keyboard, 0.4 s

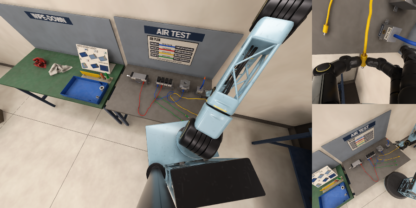R 494 899 502, 19 92 34, 7 -36 93, 8, tips 0 -17 157, 30 98 175, 0 14 159, -30 94 176. Camera 1093, 0 89 45, 100 0 0

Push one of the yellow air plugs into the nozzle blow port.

> a4 r15 w20 i8 q13 l6 x8 index 0 -3 1 middle 0 -1 -2
